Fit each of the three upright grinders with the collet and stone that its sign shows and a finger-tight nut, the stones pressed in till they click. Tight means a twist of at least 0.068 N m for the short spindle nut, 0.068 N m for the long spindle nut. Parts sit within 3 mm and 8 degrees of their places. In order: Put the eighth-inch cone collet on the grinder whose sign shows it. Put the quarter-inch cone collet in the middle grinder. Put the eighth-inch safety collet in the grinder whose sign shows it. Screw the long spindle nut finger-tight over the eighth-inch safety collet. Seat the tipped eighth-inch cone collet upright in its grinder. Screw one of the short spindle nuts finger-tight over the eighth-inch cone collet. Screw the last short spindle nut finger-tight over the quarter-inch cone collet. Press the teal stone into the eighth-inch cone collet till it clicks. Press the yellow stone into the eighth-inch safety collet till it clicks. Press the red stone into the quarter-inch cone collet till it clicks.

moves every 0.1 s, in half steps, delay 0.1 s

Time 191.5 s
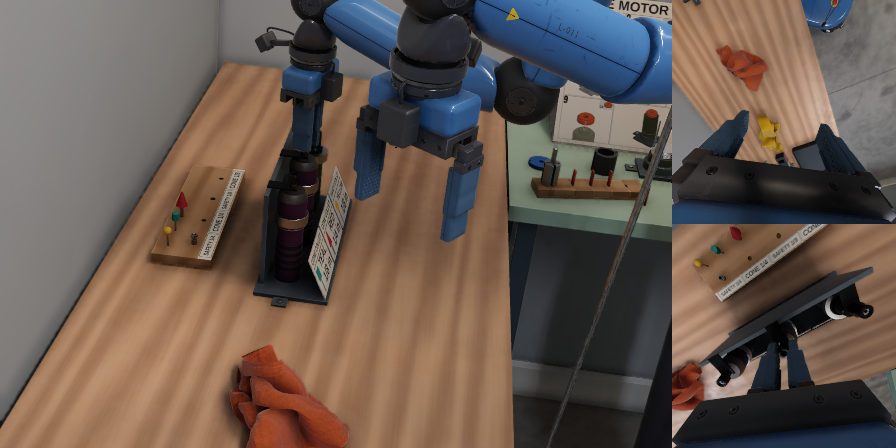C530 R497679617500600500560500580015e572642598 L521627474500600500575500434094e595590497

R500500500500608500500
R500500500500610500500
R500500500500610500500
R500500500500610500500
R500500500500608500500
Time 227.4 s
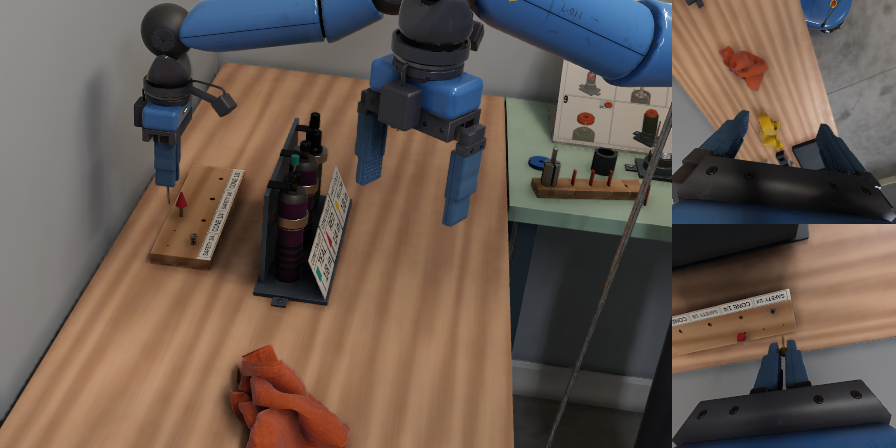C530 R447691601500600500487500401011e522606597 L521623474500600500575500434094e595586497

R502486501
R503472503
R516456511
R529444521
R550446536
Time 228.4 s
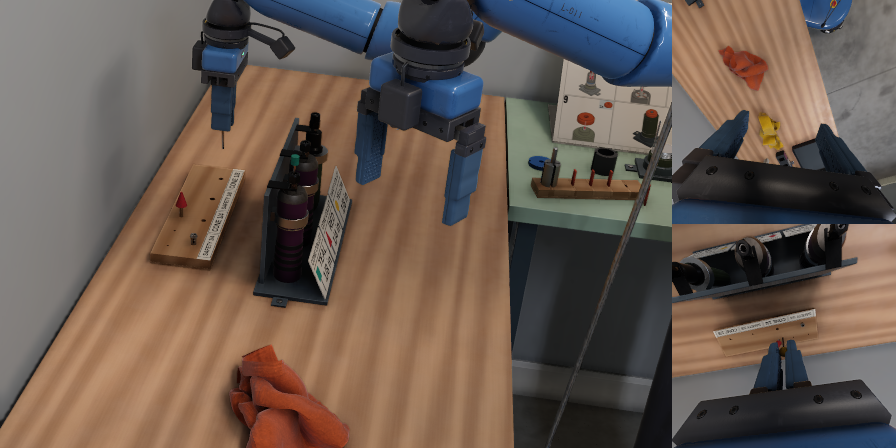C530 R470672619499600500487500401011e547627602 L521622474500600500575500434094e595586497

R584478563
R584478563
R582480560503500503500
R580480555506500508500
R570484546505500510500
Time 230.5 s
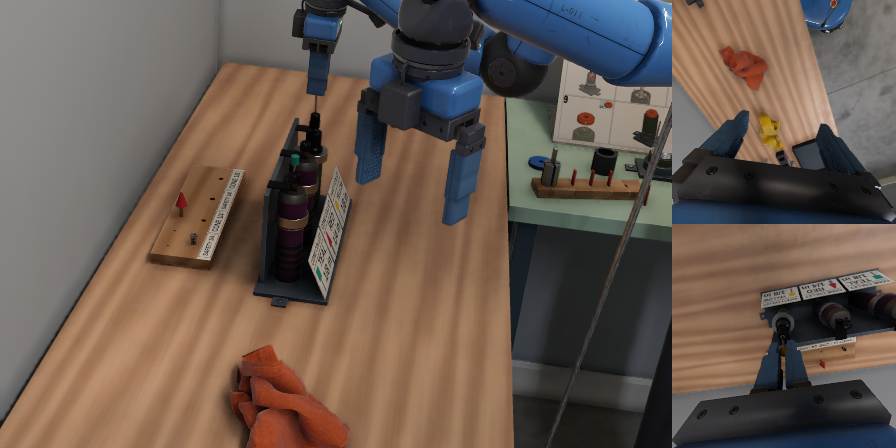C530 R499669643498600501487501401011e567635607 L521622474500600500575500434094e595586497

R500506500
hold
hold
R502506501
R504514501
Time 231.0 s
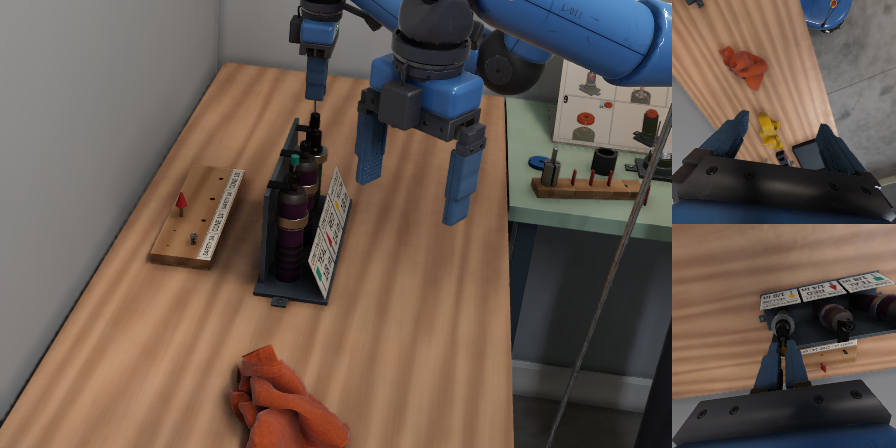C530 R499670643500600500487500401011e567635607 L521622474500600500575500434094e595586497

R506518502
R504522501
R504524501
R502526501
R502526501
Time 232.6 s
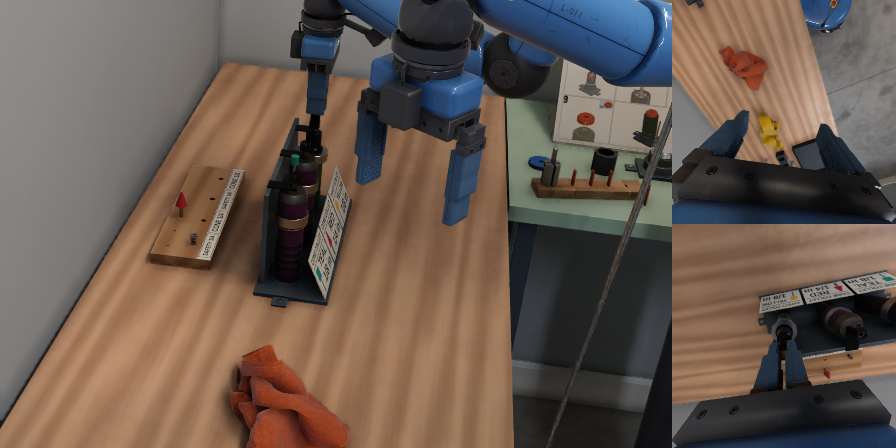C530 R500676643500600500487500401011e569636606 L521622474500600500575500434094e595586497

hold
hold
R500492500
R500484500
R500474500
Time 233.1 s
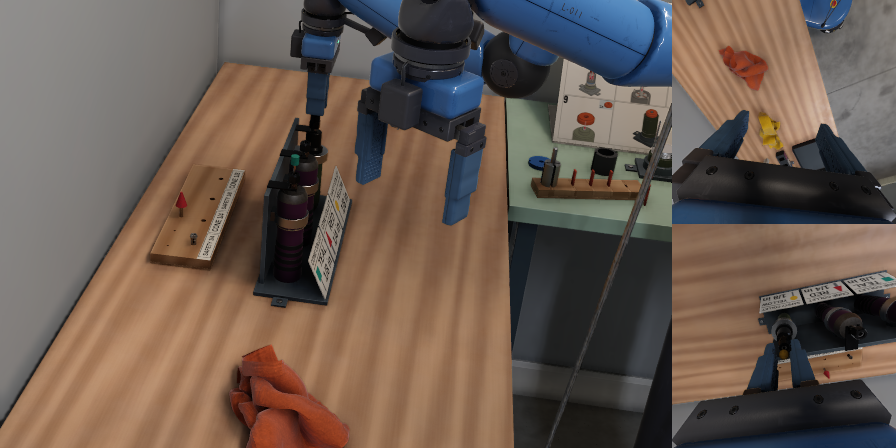C530 R500675643500600500487500401021e568636606 L521622474500600500575500434094e595586497

R501468498
R501472498
R502482501501500502500
R502492501
hold
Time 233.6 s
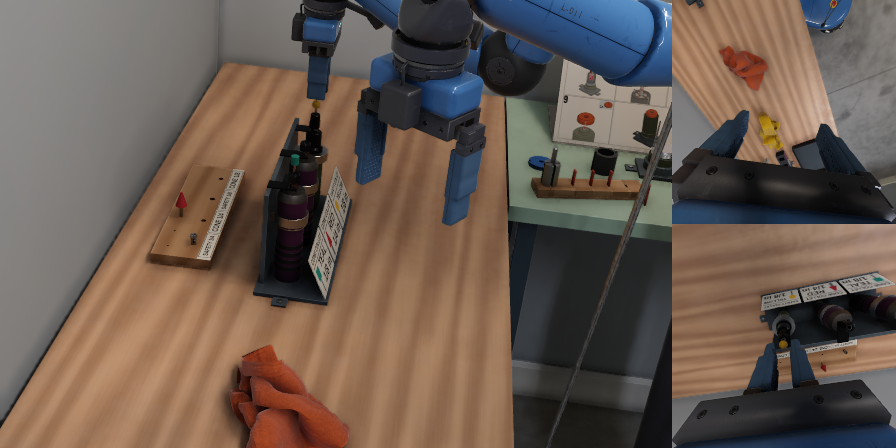C530 R500669643499600501487501401021e568635607 L521622474500600500575500434094e595586497

hold
R500500500500500500479
hold
hold
hold
hold
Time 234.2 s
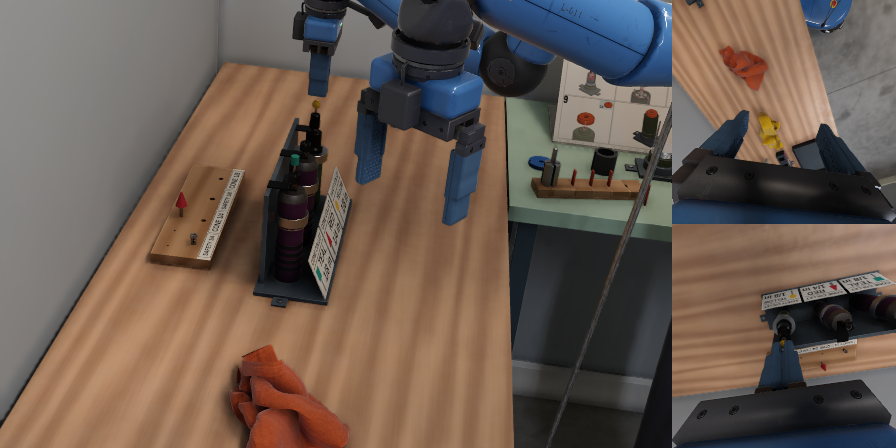C530 R500669643499600501487501401000e568635607 L521622474500600500575500434094e595586497

hold
R500504500
R500512500499500498500
R500520500
R501522502
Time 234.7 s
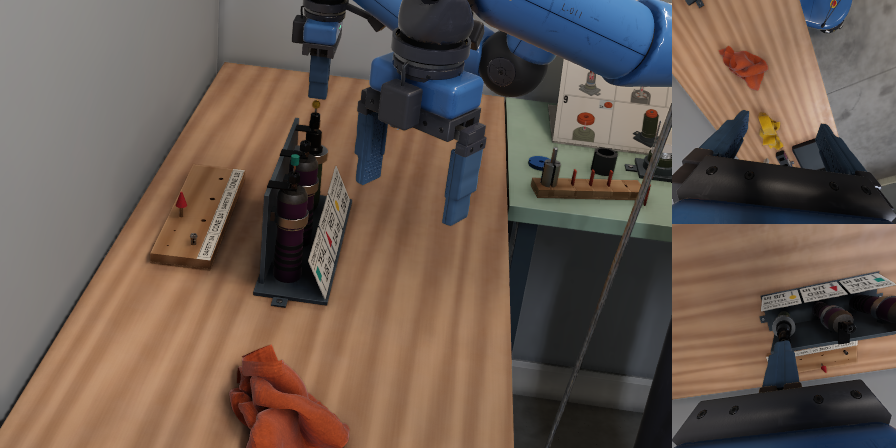C530 R500671643500600500487500401000e568635607 L521622474500600500575500434094e595586497

R502522501
R504526499
R504528499499500498500
R502530501
hold
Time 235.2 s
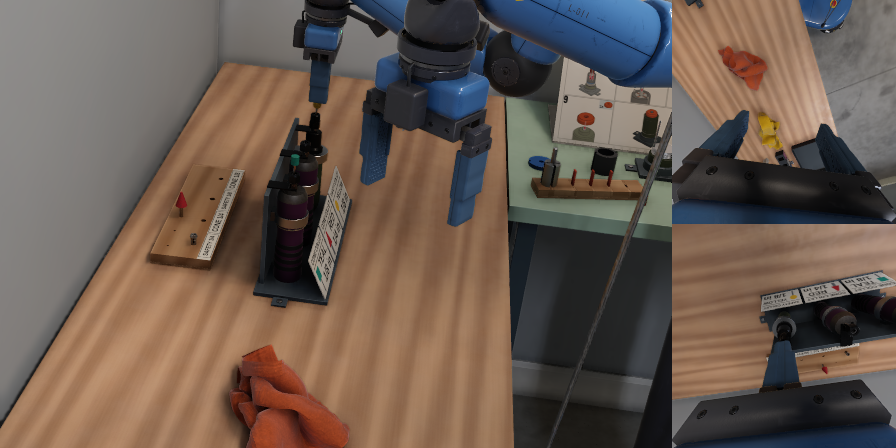C530 R501672643498600501487501401000e568635606 L522622474500600500575500434094e595586497

hold
R500516500499500498532
R498500499
R492474498501500504500
R483448493505500510500
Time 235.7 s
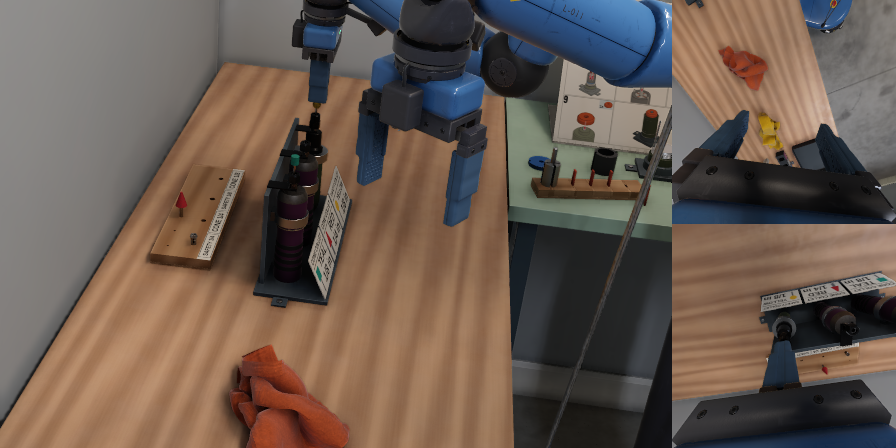C530 R499670643498600501487500401000e568636606 L521623475500600500575500434094e595586497

R469452486
R448474480
R425498473497500495500
R405514467495500490500
R395522467496500493500
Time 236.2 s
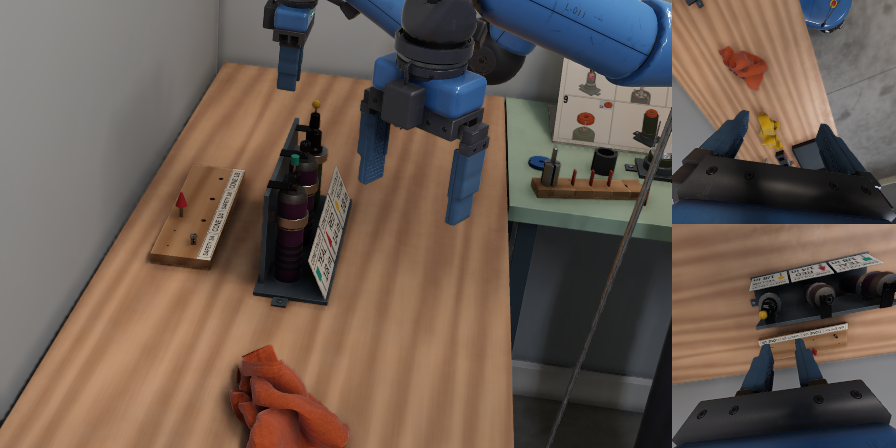C530 R483665637499600501487501401032e554630608 L522622474500600500575500434094e595586497

R395524467
R400522464
R406520466
R419516471
R434514476
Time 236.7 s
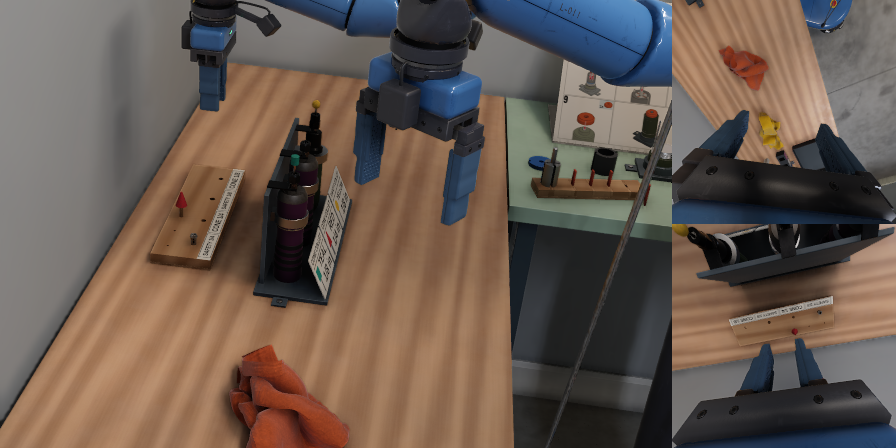C530 R456671627501600500487500401032e533616608 L521622474500600500575500434094e595586497

R455510484
R473506492
R488502498
R498500499
hold
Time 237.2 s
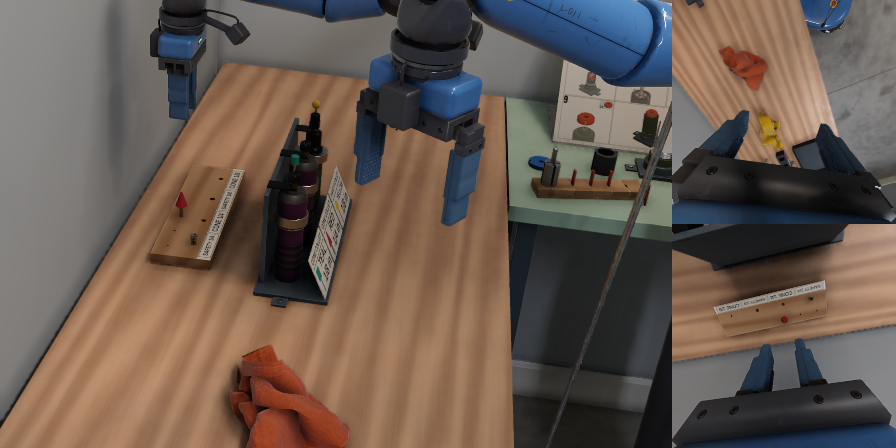C530 R449673625500600500487500401032e527610607 L521622474500600500575500434094e595586497

hold
R500500500
R499508502e499508502 L500508500e500508500
R499520502e499522502 L500522500e500522500
R500534500e500534500 L500536500e500536500
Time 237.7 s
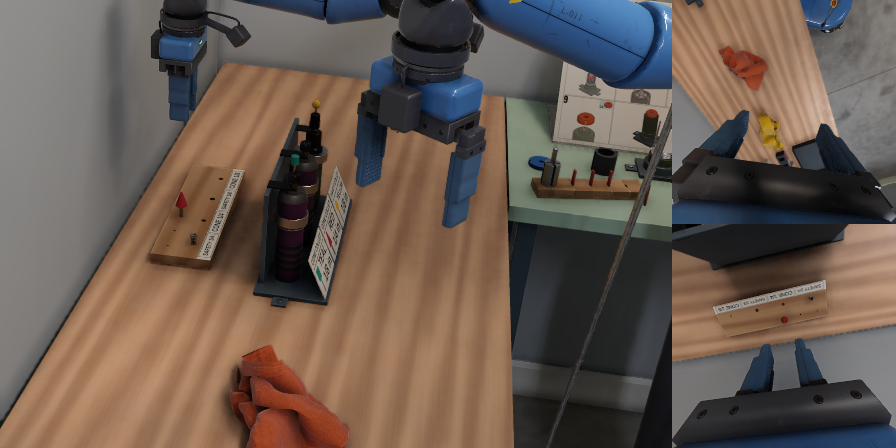C530 R449675625500600500487500401032e527612607 L521625474500600500575500434094e595588497

R500546500e500538500 L500546500e500542500
R500550500e499538502 L500548500e502544501
R500542500e500538500 L500542500e500542500
R500536500e500540500 L500538500e500540500
R502538501e500540500 L502538501e500540500
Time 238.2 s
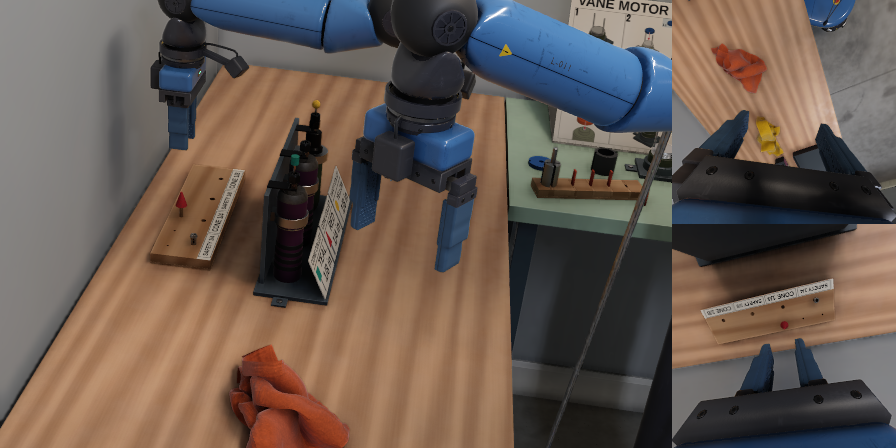C530 R449687625500600500487500401032e527623607 L521637474500600500575500434094e595599497

R502540501e500540500 L502538501e500540500
R500538500e500540500 L500538500e500540500
R500538500e500540500 L500540500e500540500
R500538500e500540500 L500538500e500540500
R500534500e500540500 L500532500e498538499
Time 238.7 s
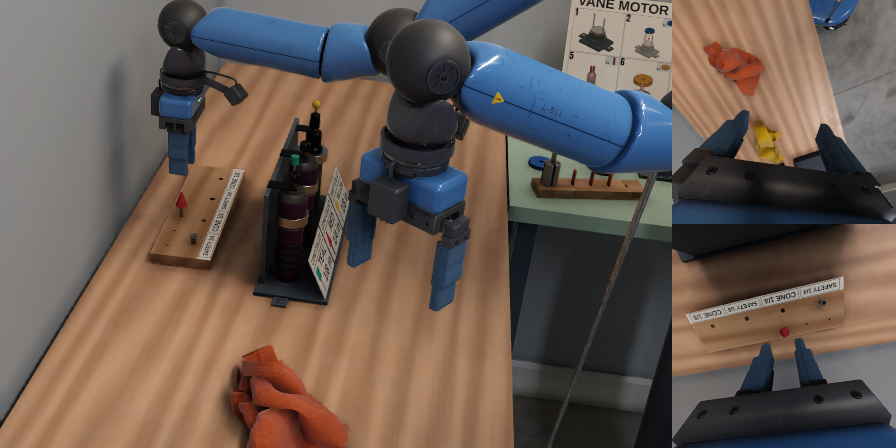C530 R449699625500600500487500401032e527634607 L521648474500600500575500434094e595611497

R500522500e500538500 L500522500e498532499
hold
hold
hold
hold
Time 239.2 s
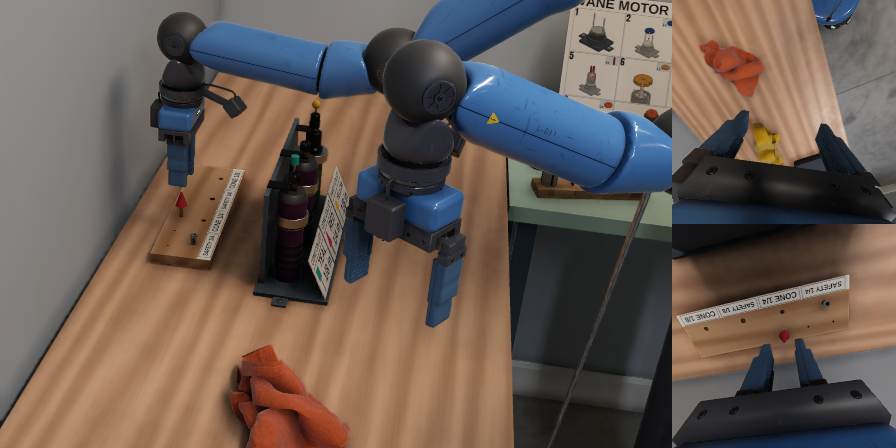C530 R449701625500600500487500401032e527639607 L521651474500600500575500434094e595615497

hold
R502512499
R502526499
R501538498
R500544500
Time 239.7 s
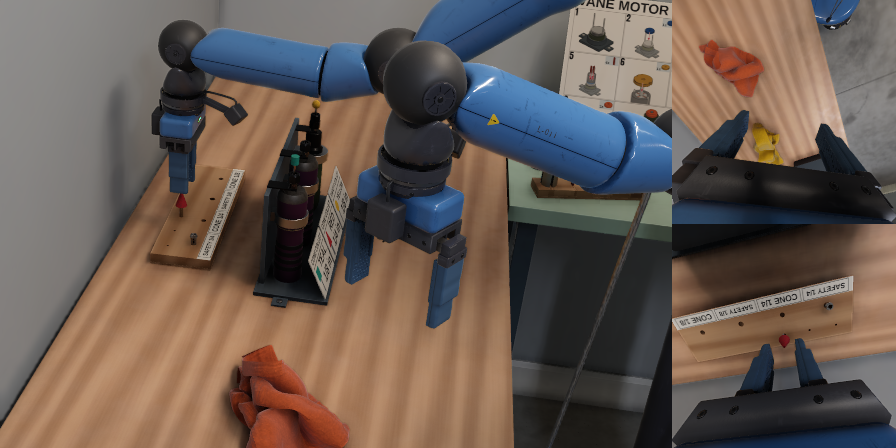C530 R449707625500600500487500401032e527639607 L521651474500600500575500434094e595615497

R500540500
R500532500
R500520500
R500510500
hold
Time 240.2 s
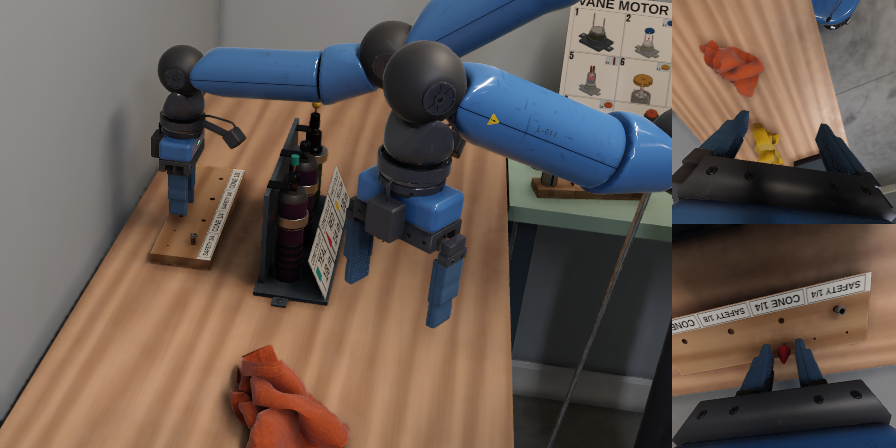C530 R449714625500600500487500401032e525636608 L521651474500600500575500434094e595615497

hold
R502500501500500500468
R502500501
hold
hold
hold
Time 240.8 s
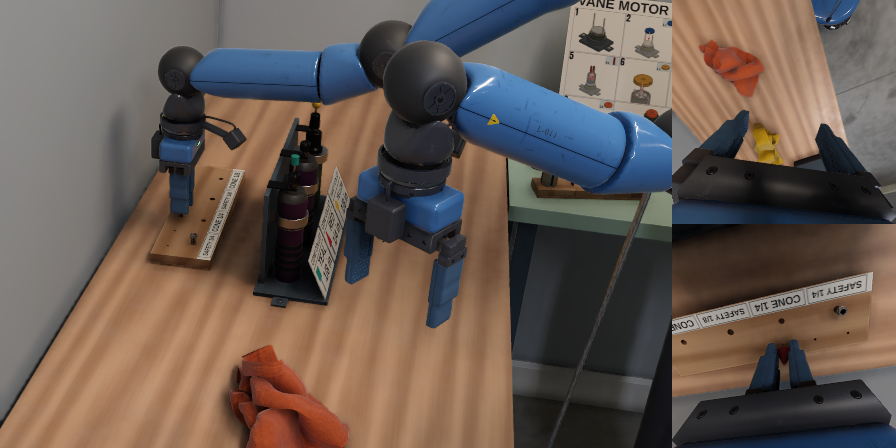C530 R449715625500600500487500401017e525637608 L521651474500600500575500434094e595615497

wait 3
R500496500 L502496501
R500486500e499484502 L502486501e500486500
R500470500e498466501 L500470500e500470500
R500456500e500460500 L501456498e500458500
R502448501e504464499 L502450499e498456499
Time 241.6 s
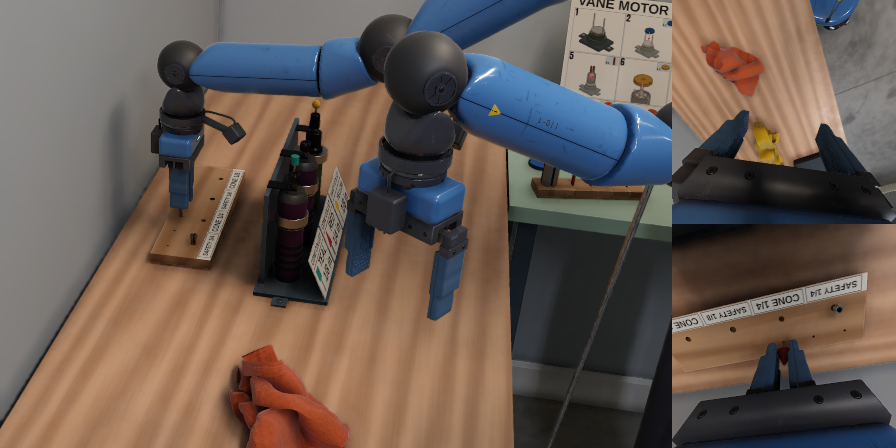C530 R449711625500600500487500401017e525633608 L521648474500600500575500434094e595611497

R502450501e504464499 L502450501e498458499
R502458501e502462501 L502458501e500460500
R500462500e500460500 L500462500e500462500
R500464500e500460500 L500464500e500462500
R500460500e500460500 L500460500e500460500
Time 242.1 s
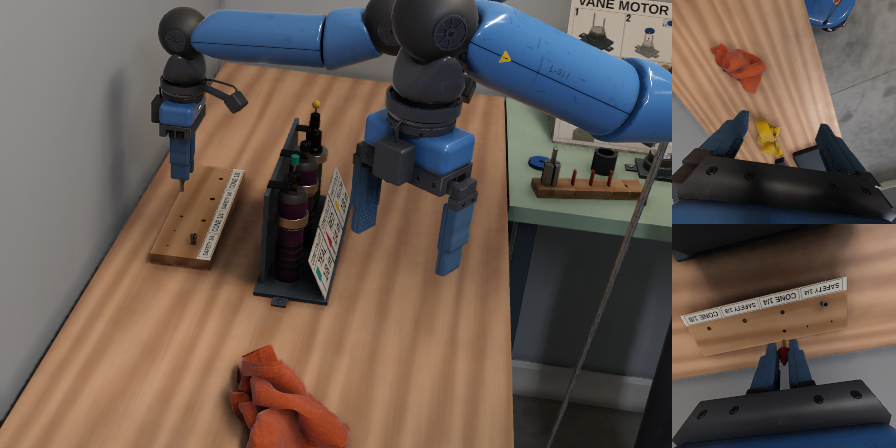C530 R449697625500600500487500401017e526621608 L521634474500600500575500434094e594597497

R502460501e500460500 L500460500e500460500
R502460499e500460500 L502462501e500460500
R501462498e500458500 L502462501e502462501
R500468500e496454501 L500468500e502464501
R500482500e495466503 L500482500e502476501
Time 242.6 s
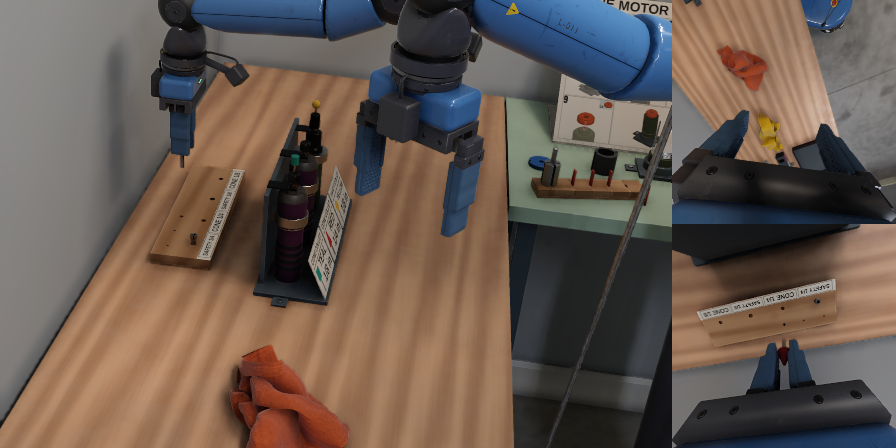C530 R449687625500600500487500401017e525609608 L521623474500600500575500434094e595586497

hold
R500500500
hold
hold
hold
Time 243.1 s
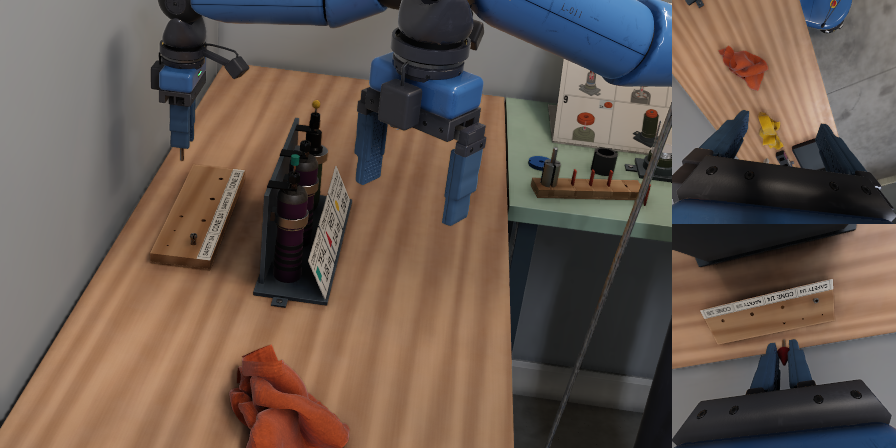C530 R449686625500600500487500401017e525607608 L521622474500600500575500434094e595586497

R502488501
R504474499
R511458497
R522448496
R540452493
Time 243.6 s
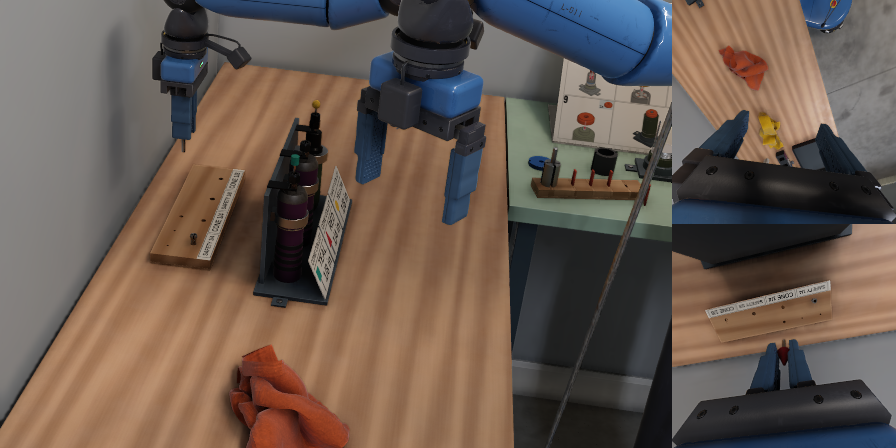C530 R451679624500600500487500401017e530613607 L521622474500600500575500434094e595585497

R555460489
R575468487
R591474483
R599478482
R599482482
